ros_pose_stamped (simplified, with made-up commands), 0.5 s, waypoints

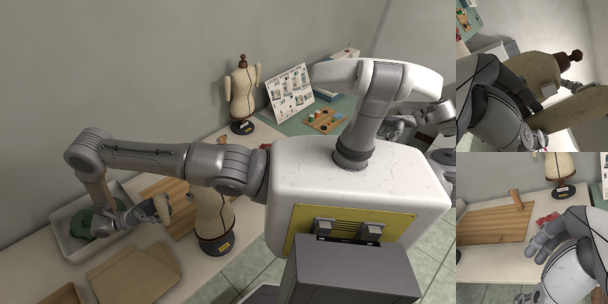R 525 -299 363, -57 51 -64, 73 68 -11, 47, tips 13 19 134, 25 83 135, 7 82 135, -11 43 71. L 95 478 348, -39 -88 28, -91 42 3, 22, tips 15 -31 136, 25 -69 136, 6 -70 137, -11 -43 72. Base. Camera -337 182 1063, 72 12 -69, 13 -99 -3
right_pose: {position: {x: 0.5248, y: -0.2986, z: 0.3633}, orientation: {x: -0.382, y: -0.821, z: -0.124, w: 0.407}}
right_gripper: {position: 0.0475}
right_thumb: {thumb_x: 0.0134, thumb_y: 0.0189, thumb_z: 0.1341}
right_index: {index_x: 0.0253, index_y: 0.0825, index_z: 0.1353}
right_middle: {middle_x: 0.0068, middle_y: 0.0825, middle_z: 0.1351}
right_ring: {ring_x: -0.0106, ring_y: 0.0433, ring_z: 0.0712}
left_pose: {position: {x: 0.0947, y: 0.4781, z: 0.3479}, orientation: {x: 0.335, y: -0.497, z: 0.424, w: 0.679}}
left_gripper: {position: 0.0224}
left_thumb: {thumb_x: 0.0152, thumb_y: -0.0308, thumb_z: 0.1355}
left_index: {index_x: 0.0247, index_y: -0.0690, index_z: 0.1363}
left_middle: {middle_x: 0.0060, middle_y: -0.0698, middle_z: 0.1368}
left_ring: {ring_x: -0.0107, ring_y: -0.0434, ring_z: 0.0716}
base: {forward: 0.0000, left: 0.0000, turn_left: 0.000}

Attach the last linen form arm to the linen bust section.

right_pose: {position: {x: 0.5251, y: -0.2990, z: 0.3630}, orientation: {x: -0.382, y: -0.820, z: -0.124, w: 0.407}}
right_gripper: {position: 0.0473}
right_thumb: {thumb_x: 0.0132, thumb_y: 0.0191, thumb_z: 0.1342}
right_index: {index_x: 0.0253, index_y: 0.0826, index_z: 0.1353}
right_middle: {middle_x: 0.0068, middle_y: 0.0825, middle_z: 0.1350}
left_pose: {position: {x: 0.1167, y: 0.4426, z: 0.3412}, orientation: {x: 0.311, y: -0.501, z: 0.423, w: 0.688}}
left_gripper: {position: 0.0076}
left_thumb: {thumb_x: 0.0181, thumb_y: -0.0469, thumb_z: 0.1318}
left_index: {index_x: 0.0233, index_y: -0.0566, index_z: 0.1324}
left_middle: {middle_x: 0.0059, middle_y: -0.0636, middle_z: 0.1346}
left_ring: {ring_x: -0.0107, ring_y: -0.0432, ring_z: 0.0717}
